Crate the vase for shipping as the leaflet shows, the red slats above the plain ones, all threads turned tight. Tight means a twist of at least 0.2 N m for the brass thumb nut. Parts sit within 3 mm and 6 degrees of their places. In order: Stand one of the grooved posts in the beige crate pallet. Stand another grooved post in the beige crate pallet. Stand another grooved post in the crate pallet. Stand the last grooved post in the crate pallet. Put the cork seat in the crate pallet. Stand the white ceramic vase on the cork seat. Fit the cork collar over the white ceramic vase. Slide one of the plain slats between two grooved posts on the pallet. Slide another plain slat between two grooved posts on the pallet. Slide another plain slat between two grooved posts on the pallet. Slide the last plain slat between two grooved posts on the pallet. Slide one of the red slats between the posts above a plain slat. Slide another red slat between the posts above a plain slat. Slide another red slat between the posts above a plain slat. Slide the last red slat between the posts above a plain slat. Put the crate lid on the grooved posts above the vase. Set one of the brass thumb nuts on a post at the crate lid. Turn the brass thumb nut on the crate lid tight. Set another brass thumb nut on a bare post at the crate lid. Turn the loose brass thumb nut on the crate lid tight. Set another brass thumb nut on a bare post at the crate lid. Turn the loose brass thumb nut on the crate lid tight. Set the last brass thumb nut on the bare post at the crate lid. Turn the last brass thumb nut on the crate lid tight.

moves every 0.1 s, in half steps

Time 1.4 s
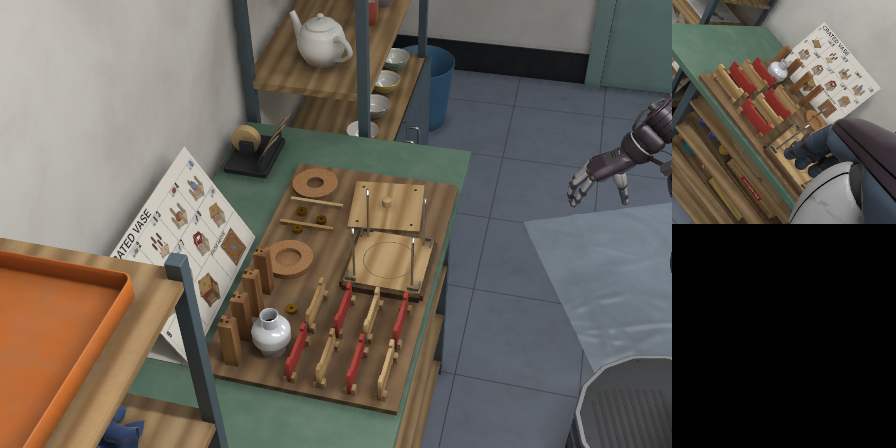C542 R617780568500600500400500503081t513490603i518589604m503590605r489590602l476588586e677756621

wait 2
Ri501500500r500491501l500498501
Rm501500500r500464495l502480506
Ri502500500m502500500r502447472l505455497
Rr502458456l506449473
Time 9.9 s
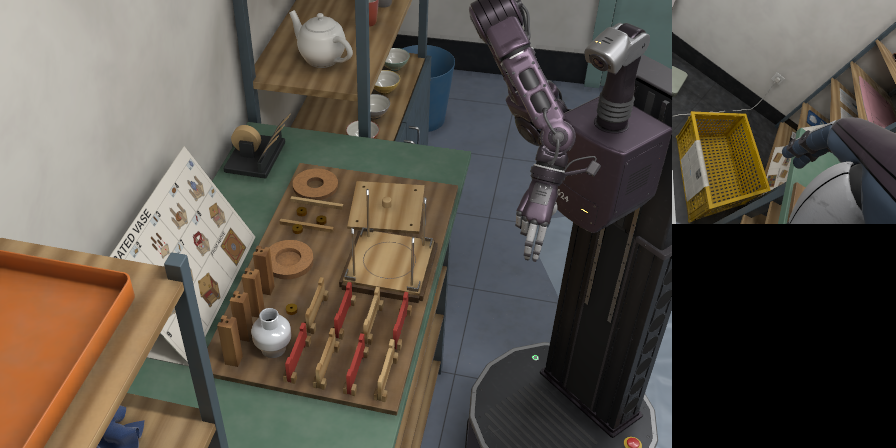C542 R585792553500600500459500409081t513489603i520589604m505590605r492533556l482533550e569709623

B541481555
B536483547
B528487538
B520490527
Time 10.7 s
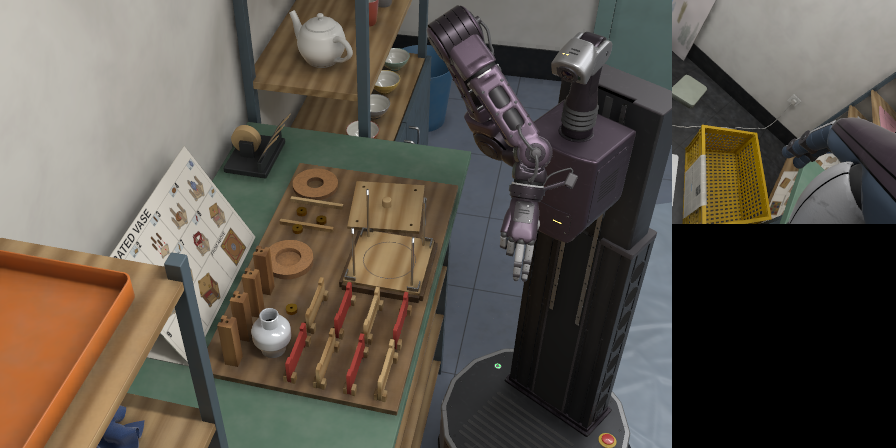C542 R577792542500600500473500404081t513489603i520589604m505590605r492533556l482533550e548708606

R456510507500514500500t500512501i500485501m500488500e449524504
R423518508500524500500t500511501i500486501m500488500e424540510
R400522511500532500500t500513500i500490499m500488500e426540520
R387524516500536500500t500511500i500492500m500488500e438536534
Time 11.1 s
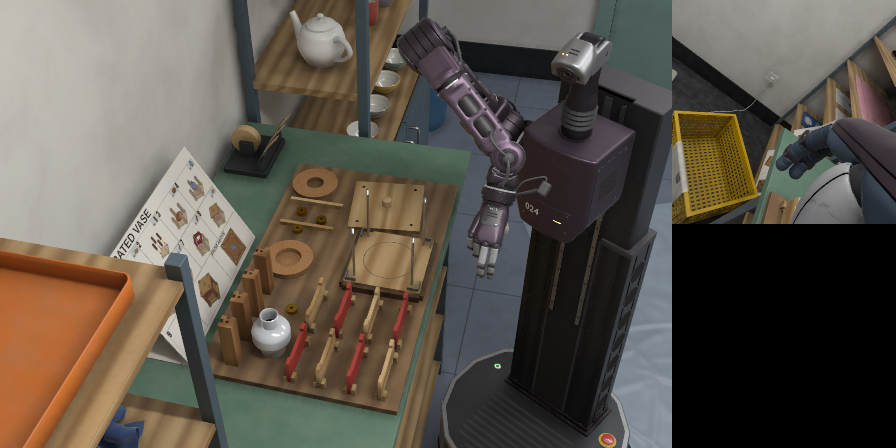C542 R560796544501600500456500410058t513504605i520573605m505575605r492533556l482533550e534715609

R381526518501540502500t500506500i500498500m500497500l500500499e433544540
R373528518501542502500t501518499i499490500m500491499r500500498l500500498e429556542
R371528518501542502500t500506500i500498500m500497500r500501500l500500499e431564544
R371528518500542503500t501519497i500490499m500489498r500501498l500500499e438564544
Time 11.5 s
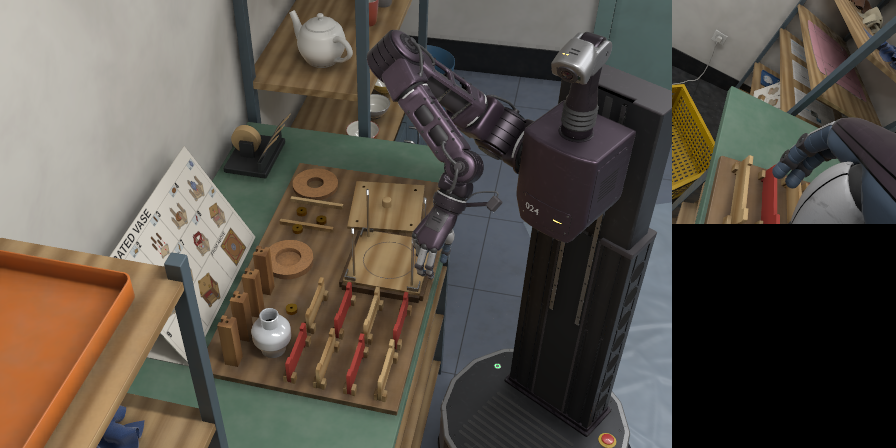C542 R533802548501600500432501427037t513517604i519566606m505567605r492534555l482533549e520727618

R371528518500542503500t499494500i501502500m500501500r500500501l500500501e446568541
R371528518500542503500r500500501e453566538
R371528518501542502500
R371526518501542502500
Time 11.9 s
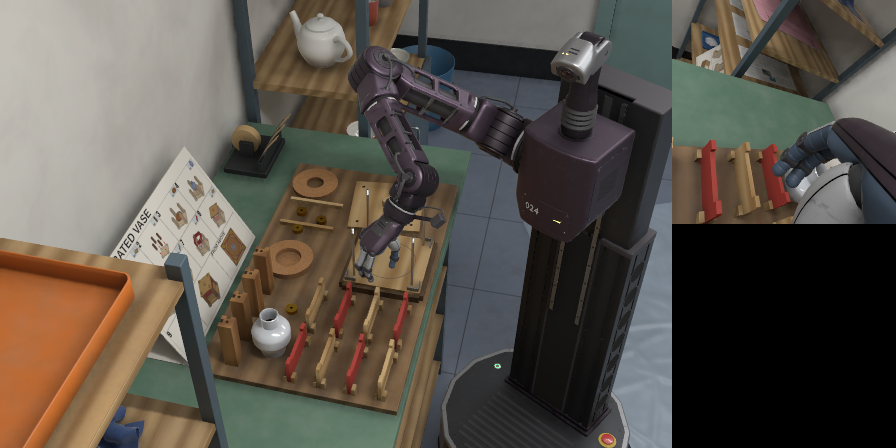C542 R506808553501600500413501450043t512512604i520568606m505568605r492534556l482533550e510739626

R372526516500542503500
R371526518500542503500
R371526518500542503500e480544499
R371526518500542503500e482540488
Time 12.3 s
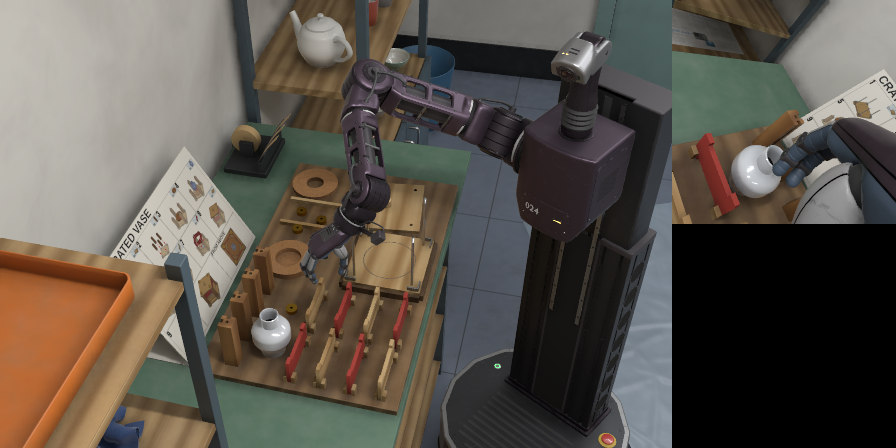C542 R479814557501600500402501478044t512511604i520568606m505568605r492534556l482533550e506748627

R371526518500542503500
R372524516500542503500e485542469
R372524516500542503500e486548459
R377524516500540503500
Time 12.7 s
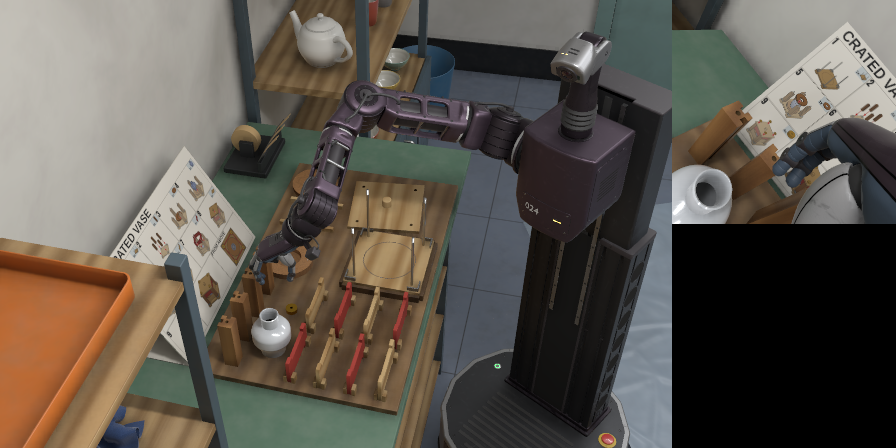C542 R452820561501600501400501508044t512511604i520568606m505568605r492534556l482533550e503756621

R387520513500536503500
R411518509498530504500
R437516505498522504500
R468518500
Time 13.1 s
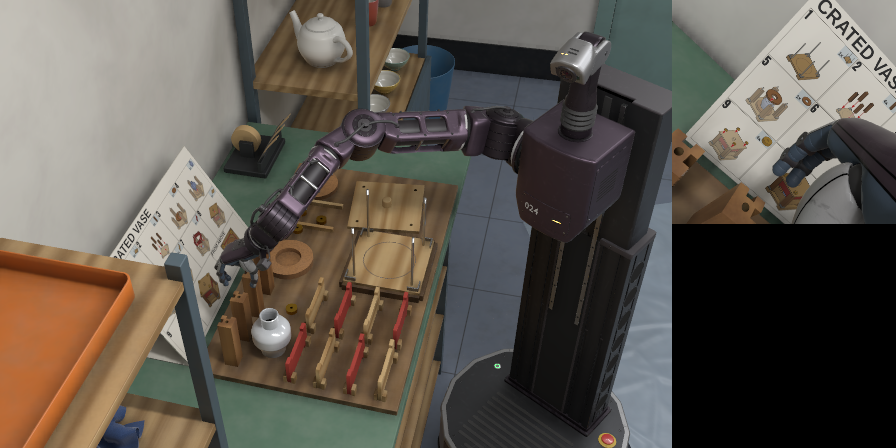C542 R435824563501600500404501527044t512511604i520568606m505568605r492534556l482533550e502765609

R489518498
R500512500500500503500
hold
hold
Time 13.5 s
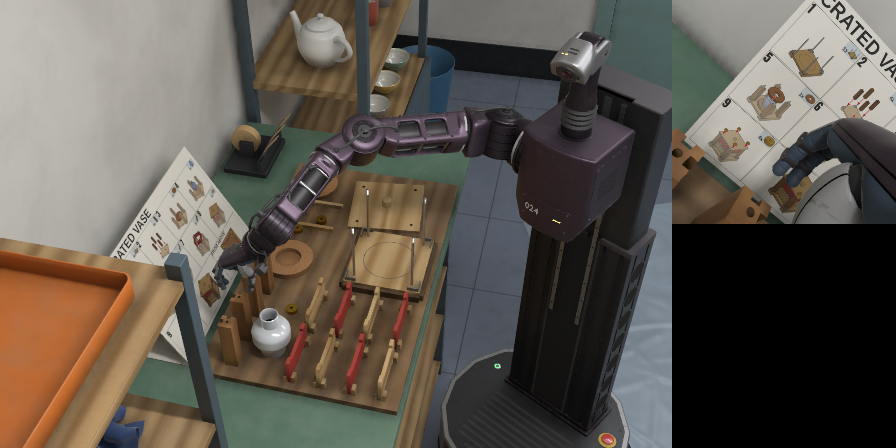C542 R435827563500600500404500527044t512511604i520568606m505568605r492534556l482533550e502768607

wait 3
R503496498
R504494499
hold
R503498500
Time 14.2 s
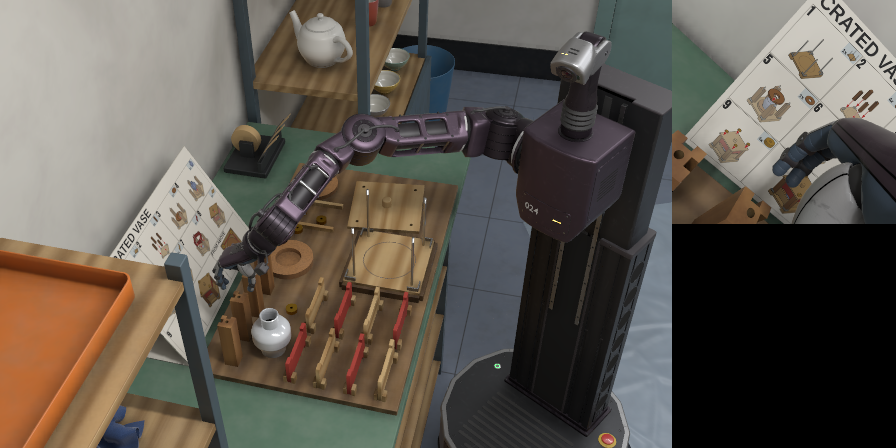C542 R435826563500600500404500527044t512511604i520568606m505568605r492534556l482533550e502768607

hold
hold
R500516500
R497534500
R498544497
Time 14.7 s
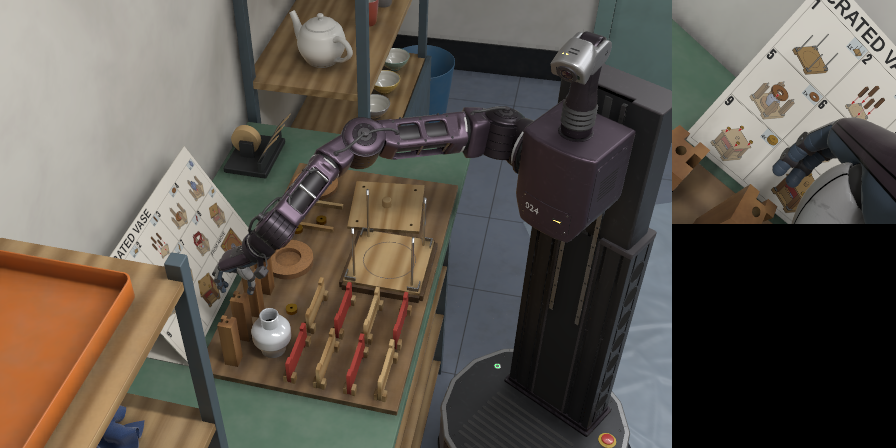C542 R434830563500600500404500527044t512511604i520568606m505568605r492534556l482533550e502770606

R500544497e499538496
R502540499
R502532503
R504518499
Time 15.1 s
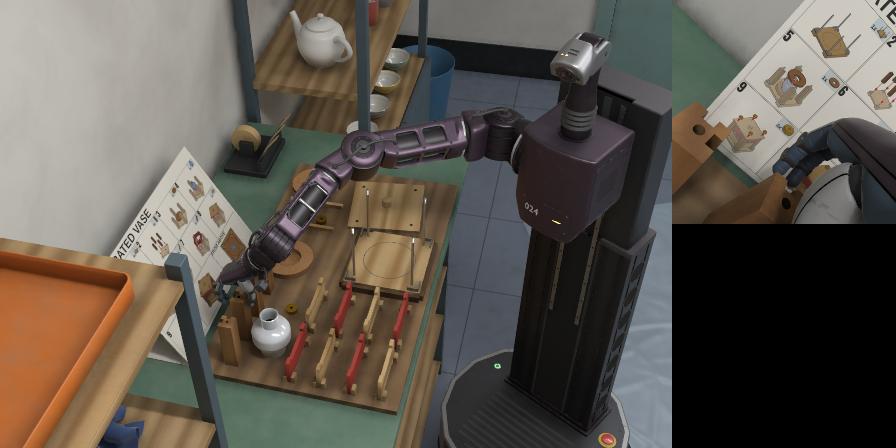C542 R434839563500600500404500527044t512511604i520568606m505568605r492534556l482533550e502777605

hold
hold
Rt500507500i500494500m500494500
Rt500511500i500488500m500488500
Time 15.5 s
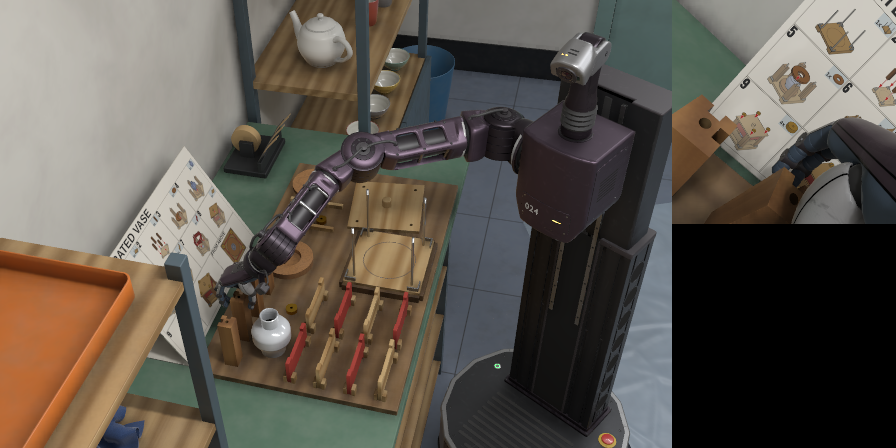C542 R434840563500600500404500527038t512514604i520565606m505565605r492534556l482533550e502777605

Rt501504500i499498500m500499500
Rt502515497i499494498m500494498r500500498l500500499
Rt501502499i500496499m500498499r500500499l501500500
Rt501514496i499489498m500491498r500500499l500500499
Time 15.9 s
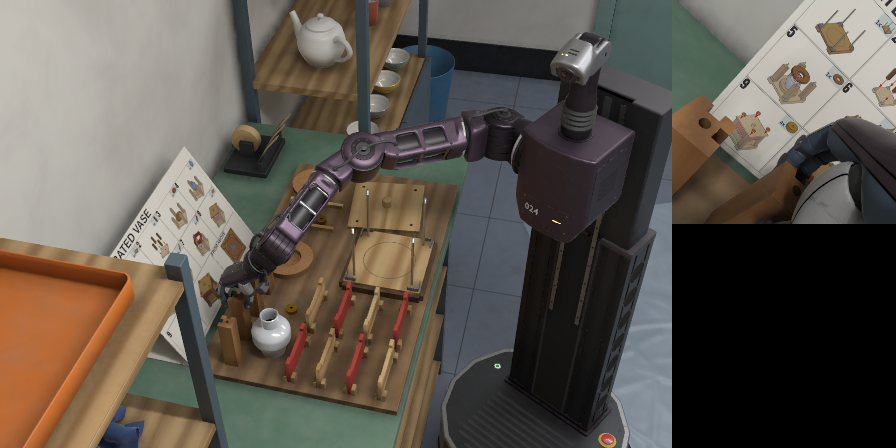C542 R434840563500600500404500527027t513520604i520559605m505560604r492534555l482533550e502777605

Rt502526491i498484496m499486496r500500498l501500498
Rt503532487i498483495m499485495
Rr500500498l501500498
Rt504533486i498482494m500485494r500500498l500500498
Rr500500498
Rt503530488i498483495m500485495r500500498l500500498
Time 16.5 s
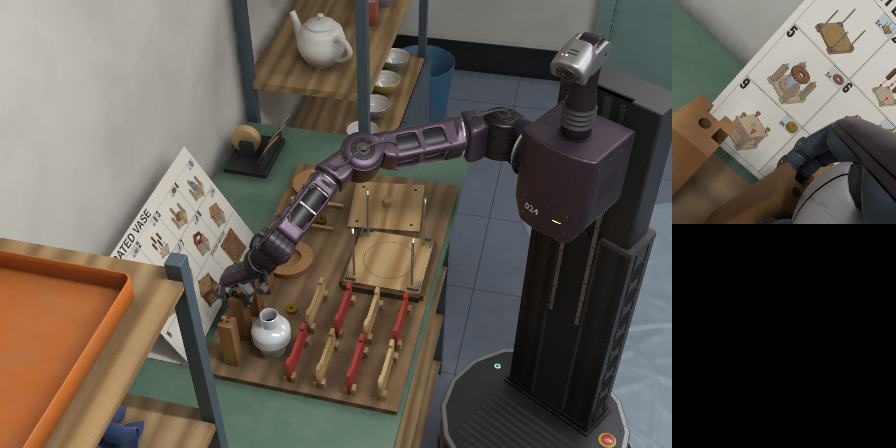C542 R434840563500600500404500527024t513521604i519558605m505558605r492534551l482533546e502777605

Rt503527490i499485496m499487496r500500498
Rt502524491i499486496m499489496r500500498l500501498
R503488500t502520494i499489497m500491497r500501498
R503474500t501517495i499490497m500492497
R503452500t501515496i499491498m500493498r500501499l500501499
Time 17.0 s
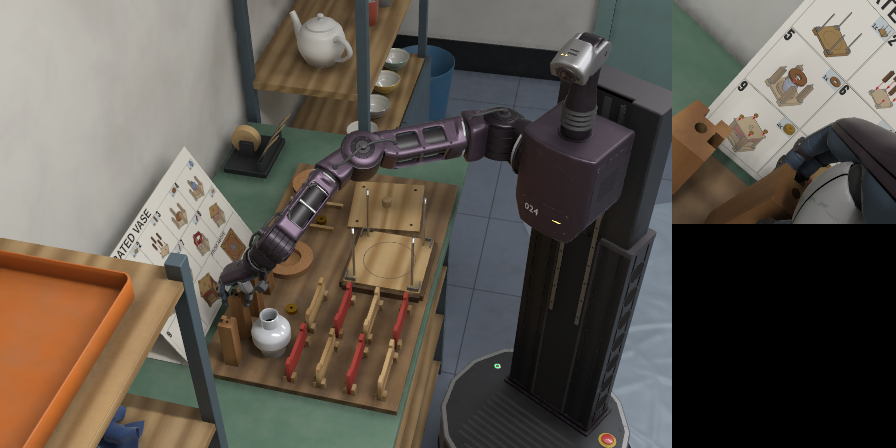C542 R434837563500600500404500527025t513521604i520558605m505558605r492534548l482534544e502776605

R503432500t501514496i499492498m500494498
R503412500r500501499
R504398499t502519494i499490497m500492497
R504394499t503525491i499487496m499489495e507446500
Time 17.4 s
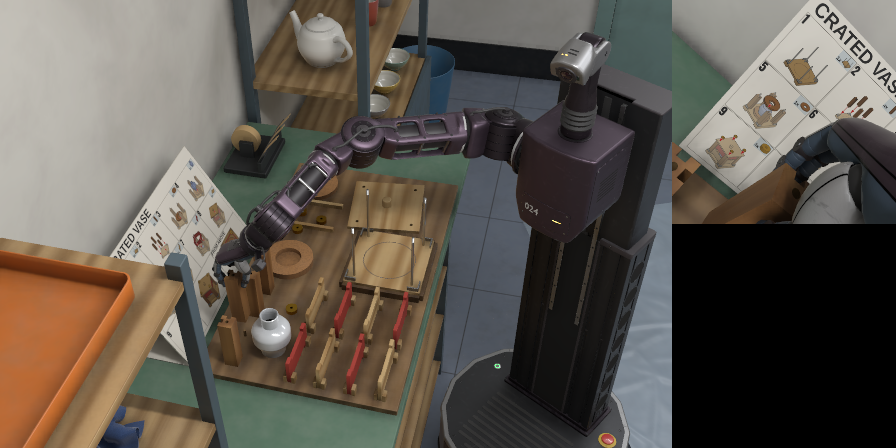C542 R434821563500600500404500527025t513520604i520558605m506558605r492535547l482535543e502768608

R503400500t503530488i498484495m499486494r499501499
R503416500t504532487i498484495l500501500
R504440499
R504464499t503529488
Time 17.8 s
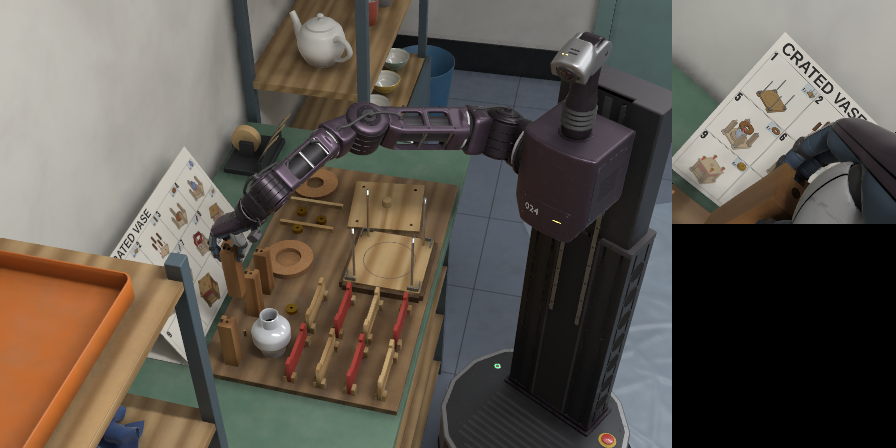C542 R434804563500600500404500527024t513521604i520557605m505558605r491536547l482535543e504760607

Rt503526491i498486496m499488496
R503494500t503522493i498488497m499490497
Rt502520494i498489497m500491497
Rt502517495i499490498m500492498
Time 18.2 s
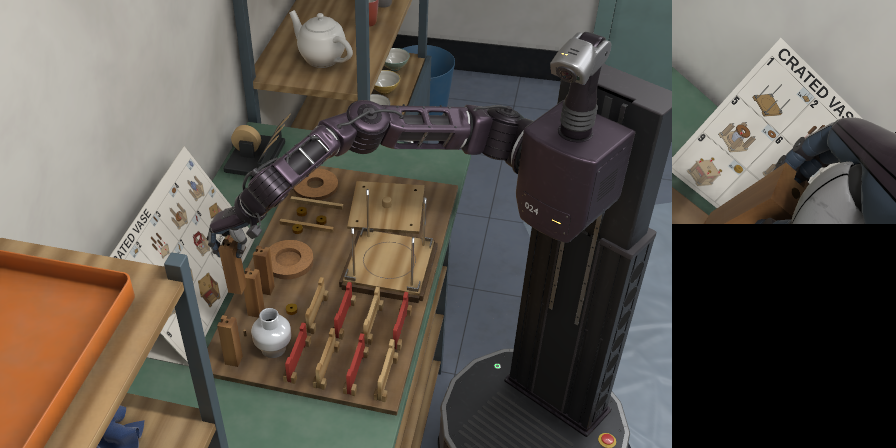C542 R434802563500600500404500527025t513521604i520558605m505558605r491536547l481535543e504759607

Rt501515496i499491498m500493498
Ri499492498m500494498
Rt501515496
R504500502t502518495i499491497m499492497
Rt502524492i499488496m499490496
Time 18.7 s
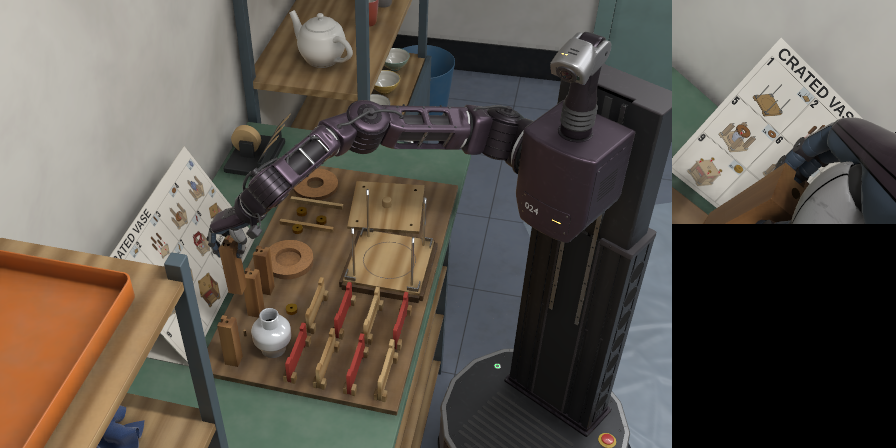C542 R434802563500600500404500527025t513520604i520558605m505558605r491536547l481535543e504759607

Rt503527490i499486496m499488495
Rt503530488i498484496m500487495
Rt503531487i498484495m500486494
Rt503530488m500487495
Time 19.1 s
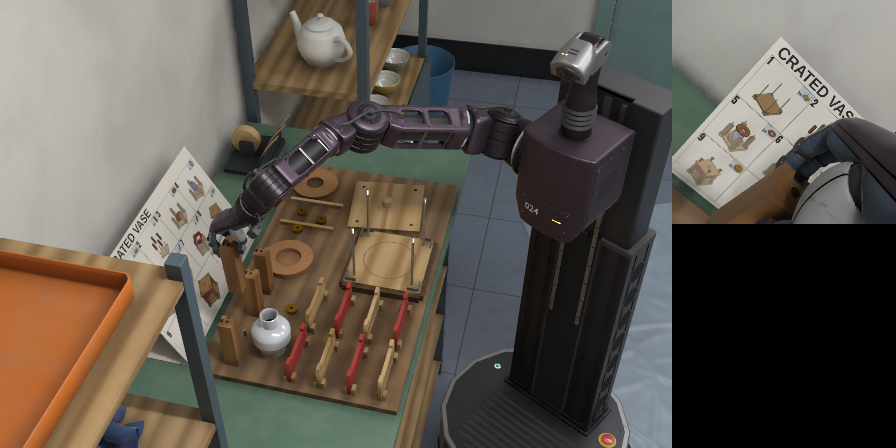C542 R434802563500600500404500527024t513521604i520558606m506558605r491536547l481535543e504759607

Rt503525491i498486496m499488496 B495497500
Rt502522493i498488497m499490497 B486492500
Rt502518495i499491497m499492497 B475486500
Rt502514496i499492498m500494498 B466480499
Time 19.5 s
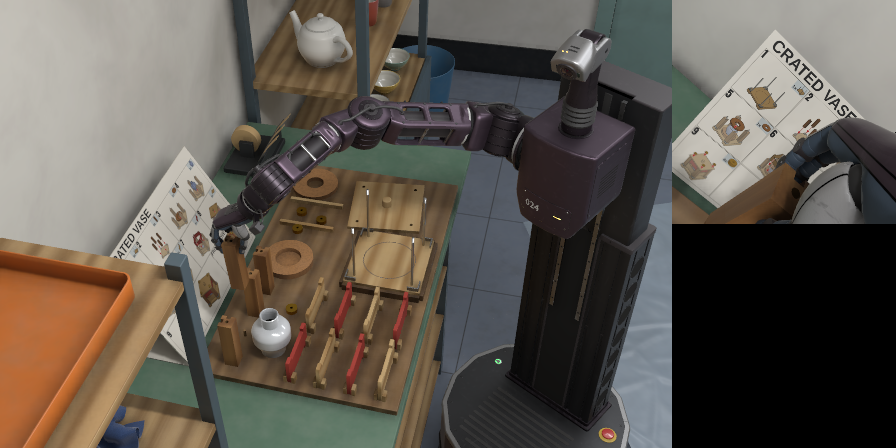C542 R435803568500600500404500527025t513521604i520558606m505558605r491536547l481535543e506759614

Rt501512497i499493498m500495498 B458476499
B451472499
Rt501518495i499491498m500492498 B447470499
Rt503527490i499486496m499488495 B445468498
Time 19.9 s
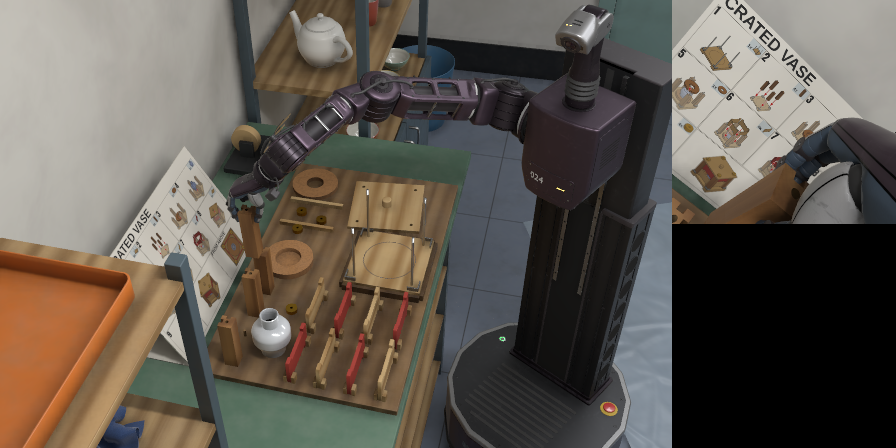C542 R442802593500600500404500527025t513520604i519558605m505558605r491536547l481535543e512759637

Rt503531488i499484495m499486495 B445468498
R503498498t503530488 B445468499
Rt503529489m500487495 B449471499
Rt503526491i498486496m500488495 B454474499
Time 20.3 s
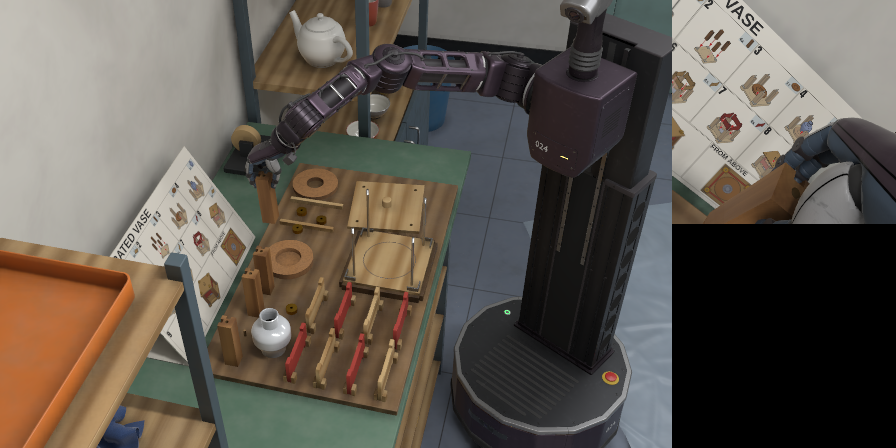C542 R449802621500600500404500528024t513521604i521558605m505558605r491536547l481535543e520759664

Rt502522493i498488497m500490496 B462478499
Rt502518494i498490497m499492497 B469482499
Rt501515496i498492498m499494498 B478487500
Rt501513497i499493498 B489493500
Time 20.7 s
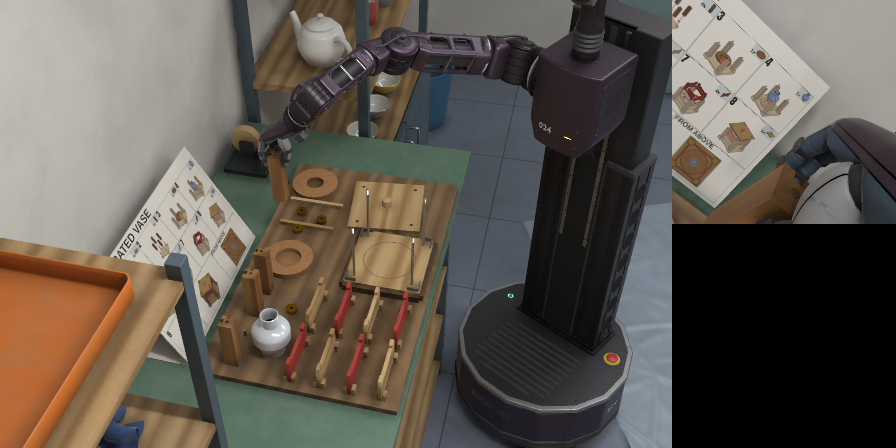C542 R454802637500600500404500528025t513520604i520558605m505558605r491536547l481535543e524759679

Rt501514497i499492498
Rt502518495i499491498m500493498
Rt502522493i499490497m500491497
Rt503525491i499488496m500490496
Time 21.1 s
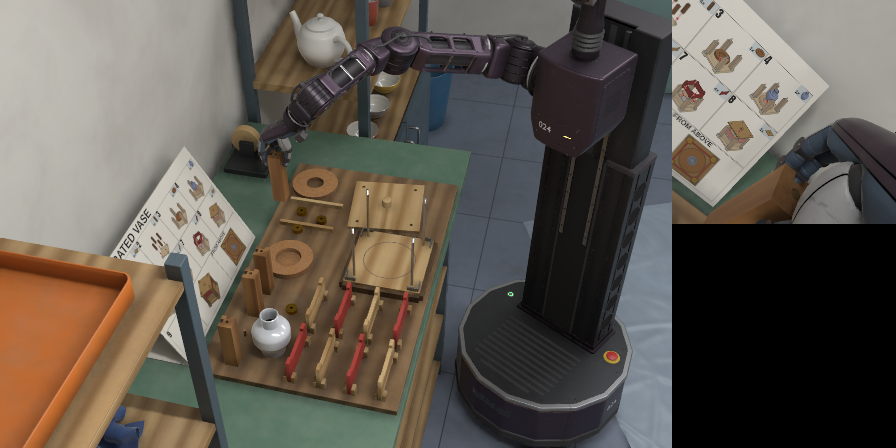C542 R454802636500600500404500528025t513520604i520558605m505558605r491536547l481535543e524759680

Rt503526491i498487496m499489496
Rt503527490i498485496m499487495
Rt503528490m499486495
Rt503526491m500487495
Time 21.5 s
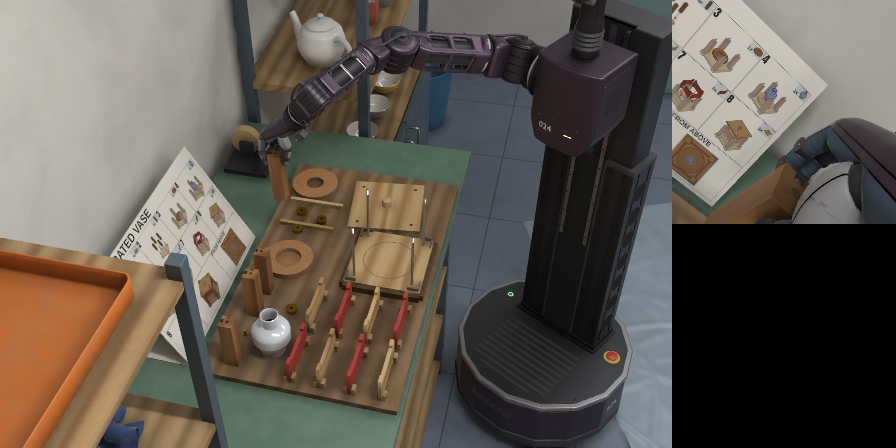C542 R454802637500600500404500528024t513521604i520558605m505558605r491536547l481535543e524759680

Rt502523492i499487496m500489496
Rt502520494i499489497m500491497
R506496501500498500500t501516496i499491498m500493498
R520494498500490500500t501514496i499492498m500494498
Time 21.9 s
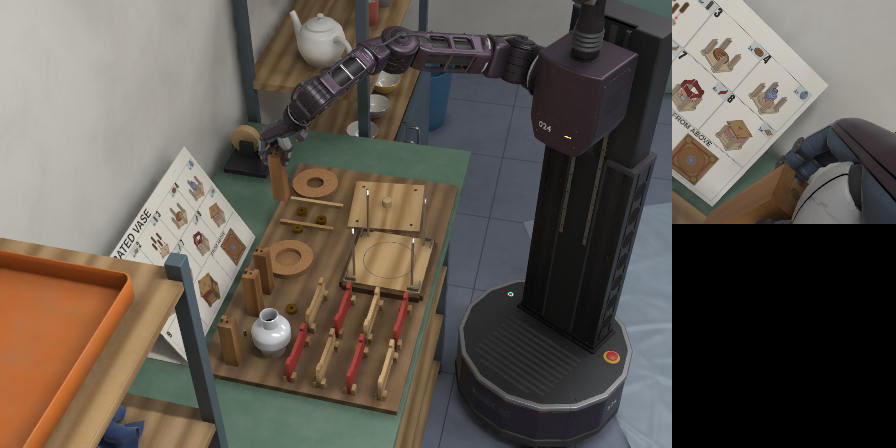C542 R454802637500600500404500528025t513520604i520557606m506558605r491536547l481535543e524759681

R540490494500480500500t501513497i499493498
R566486493501468502500t501512497m499495498
R586480491501456502500t502516496i499492498m499493498
R606478487500444500500t502523493i498489497m499490497
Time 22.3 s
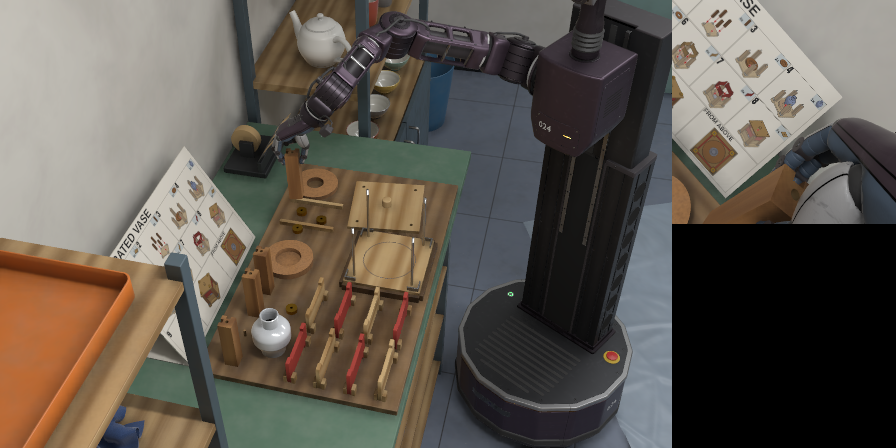C542 R465800635499600501400499507025t513520604i520557605m505558605r491536547l481535543e524755694

R616476484500438500500t503526491i498487496m500489496e508484580
R619476485500438500500t503526491e509488569
R621476484499438498500t503525492e510494559
R621474484499436498500t502523493e510498549
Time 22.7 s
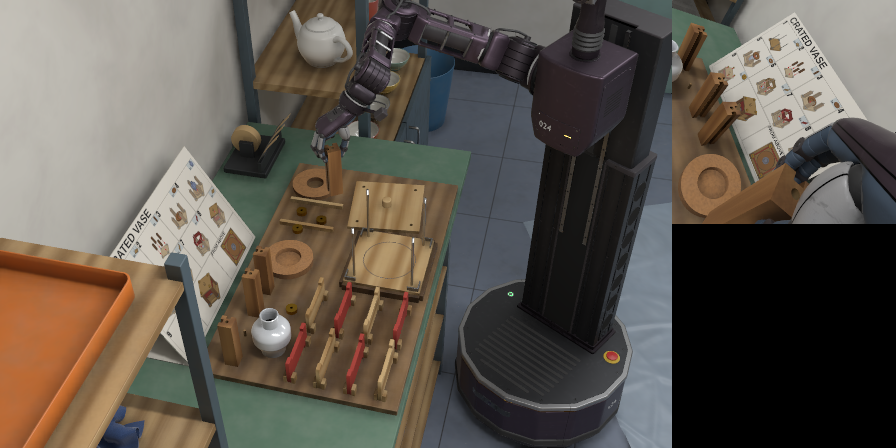C542 R489795632498600499407498464024t513520604i520557605m506558605r491536547l481535543e525753708

R619474482500436500500t502521493i499488497m499490496e509498540
R618476483500436500500t502519495i499490498m499492497e507498531
R618478483500436500500t501516496i499491498e507498524
R619478485500436500500t501515496i499492498m500493498e506496515
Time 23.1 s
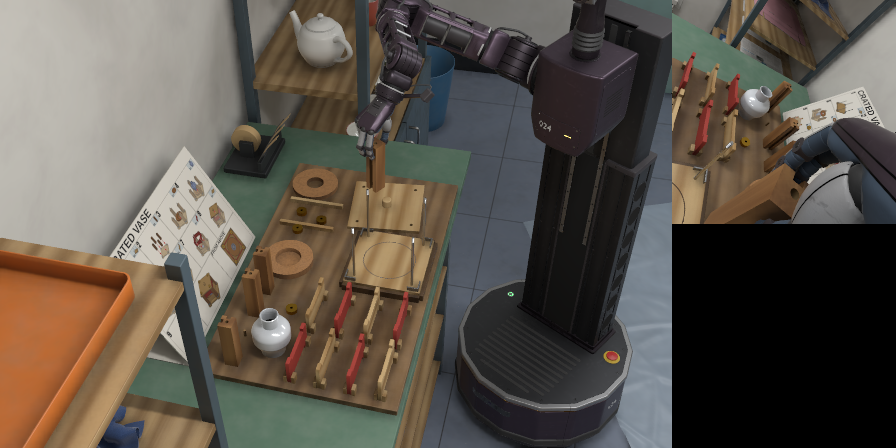C542 R513791629497600498432497427025t513520605i520557606m505558605r491536547l481535543e527752715

R616482484500438497500t501513497i499493498m500495498e503496508
R602488485500444497500t501512497e501496502
R584494487499454498500t501513497
R557504491500468500500t502518495i499491498m500493498
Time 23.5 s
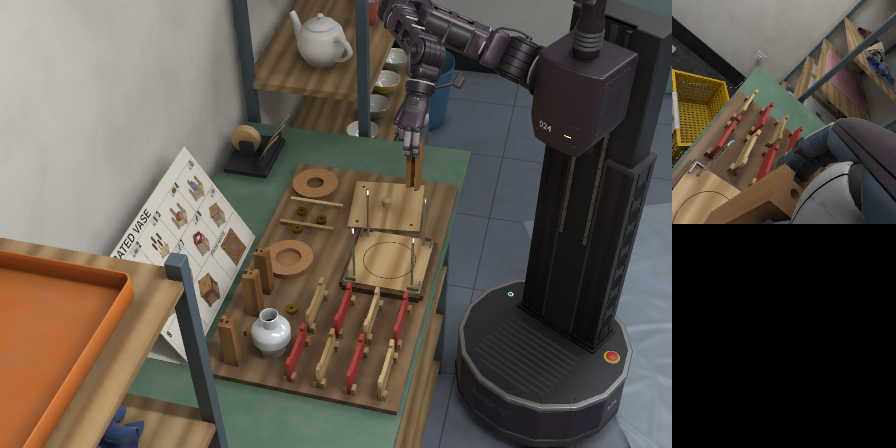C542 R533788626498600497465497406025t513520604i520557606m505558605r491536547l481535543e528751715

R534516493500482500500t502523493i498489497m500490497
R517528496499492498500t502524492i498488497m499490496
R506532498
R502522499t502521494i499488497
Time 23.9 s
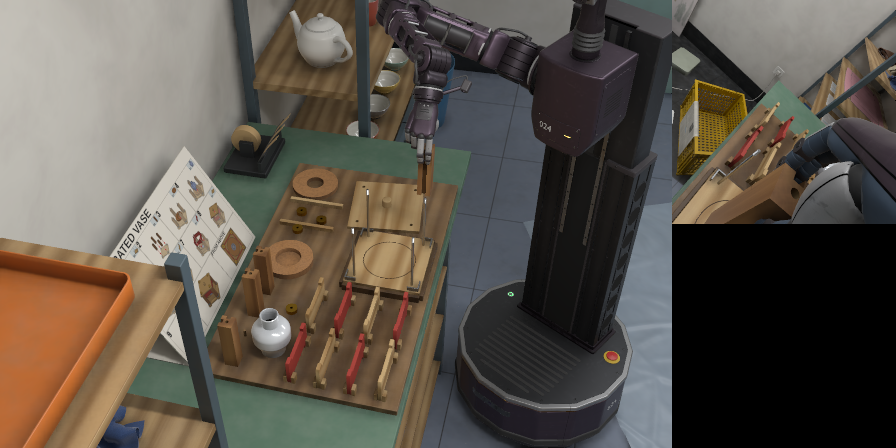C542 R538793625499600497473496404024t513521604i519558606m505558605r491536547l481535543e527753715

hold
Rt501519494i499489497m500491497
Rt501517495i499490497m500493497
Rt501515496i499491498m500494498
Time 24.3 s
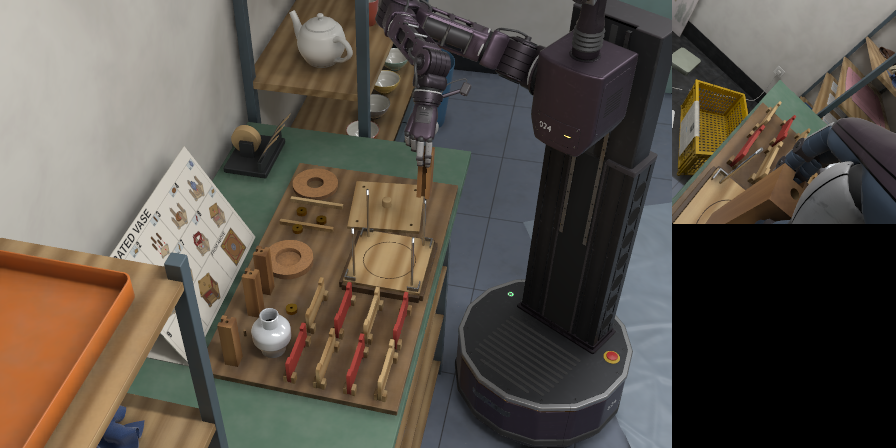C542 R538794625499600496473496404025t513520604i520557606m505557605r491536547l481535543e527754714

Ri499492498
Rt501516496m500493498
R502500499t501517496i499491498
Rt501518495
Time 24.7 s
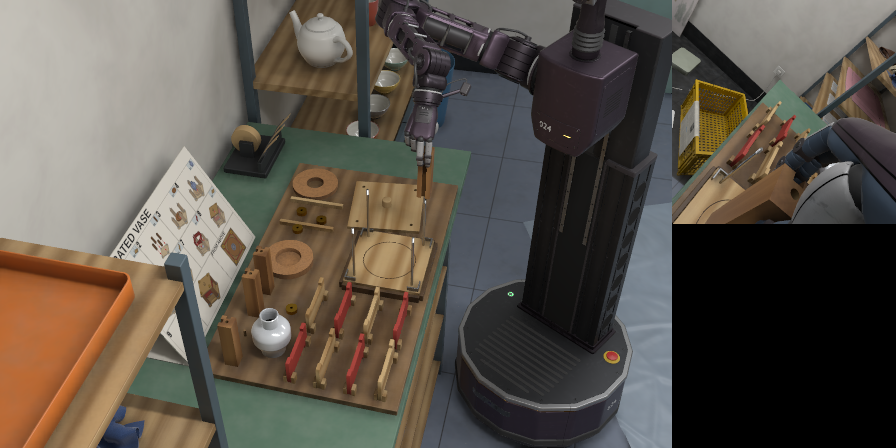C542 R537794625499600496473496404025t513520604i519557606m505558605r491536547l481535543e527754714

hold
hold
R503504498502500499500t501516496
R504510495500500497500
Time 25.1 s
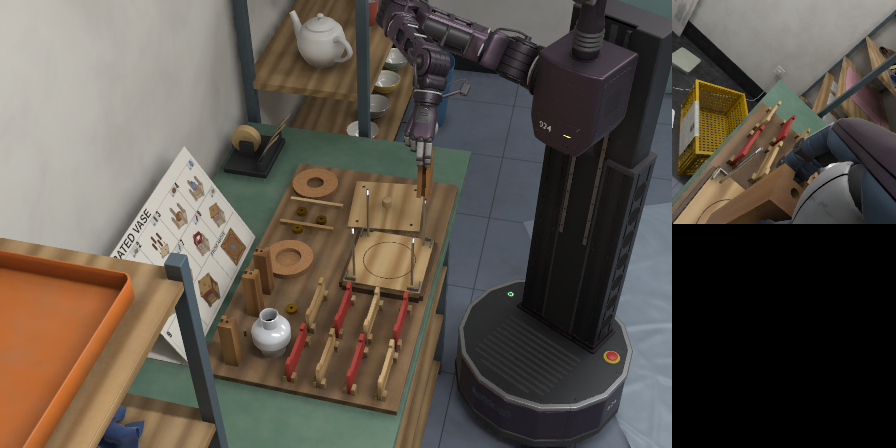C542 R537795625499600497473497404025t513520604i520558606m505558605r491536547l481535543e527754714

R504514495
R503514498
hold
hold
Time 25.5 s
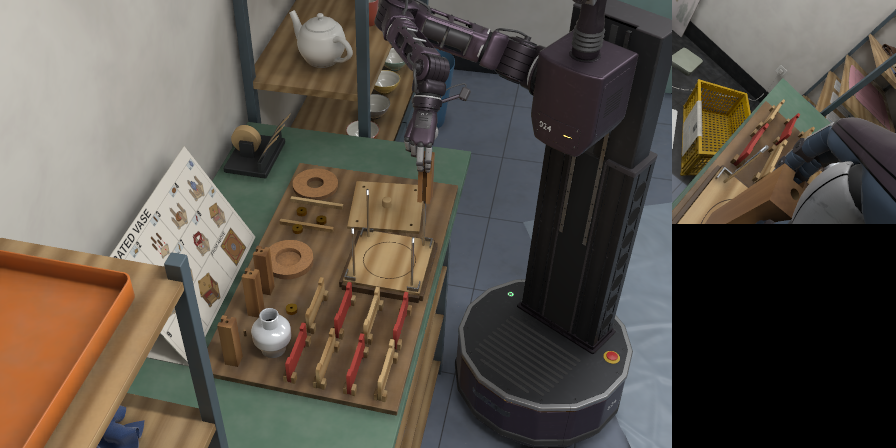C542 R538797625500600497473497404025t513520604i520558606m505558605r491536547l481535543e526755714

R504500499
hold
hold
R511506505497500507500
R517512507495500511500
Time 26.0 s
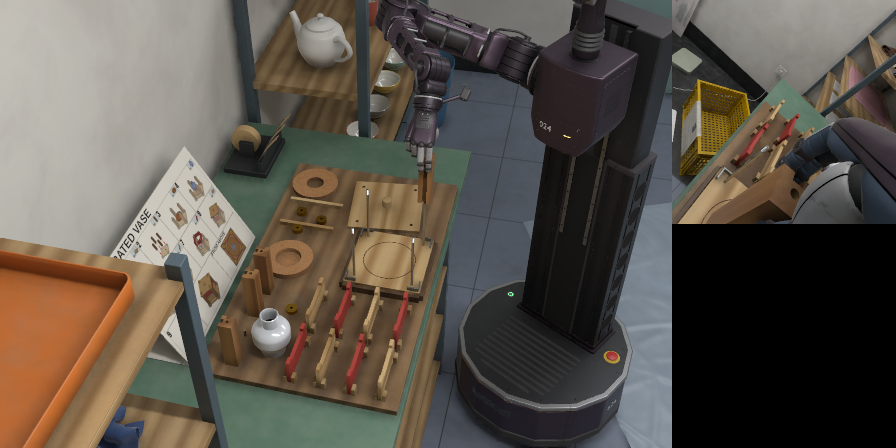C542 R538798625498600496473496404025t513520604i520558606m505558605r491536547l481535543e526755714

R515516507
R507518503
R503514500500500500500
hold
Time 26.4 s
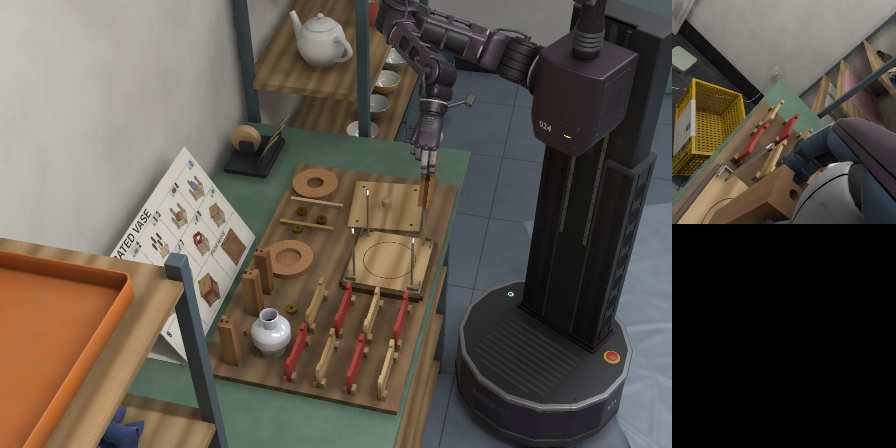C542 R540801626495600494473493404025t513520605i520558606m505558605r491536547l481535543e526757715

hold
R504498499500500500500
hold
R499510498502500499500
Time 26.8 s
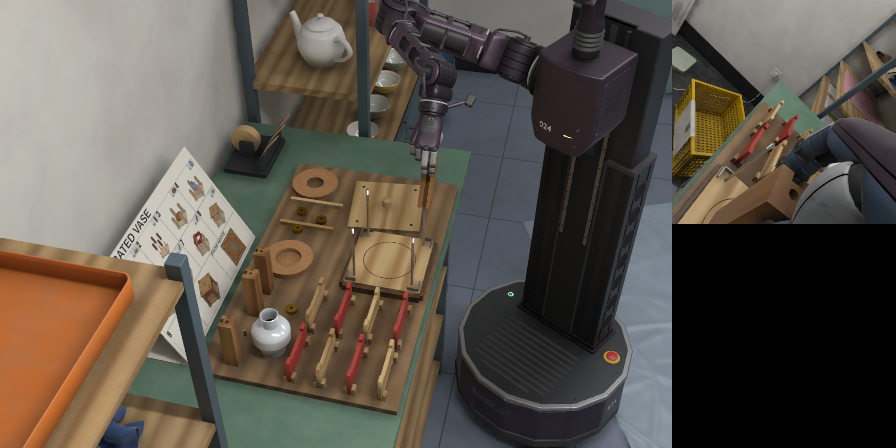C542 R540802626495600494473493404025t513520605i520557606m505558605r491536547l481535543e526757715

R494528495504500495500e496506498
R490540492504500492500e495510493
R493542493503500493500
R498548497502500496500
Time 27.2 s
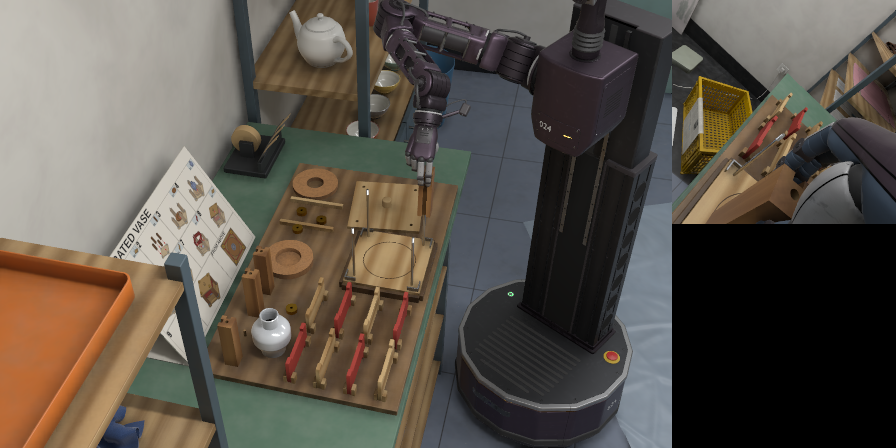C542 R538809625500600496473496404025t513520605i520557606m505558605r491536547l481535543e525759713

R499558498
R500568497
R500570497
R502564499
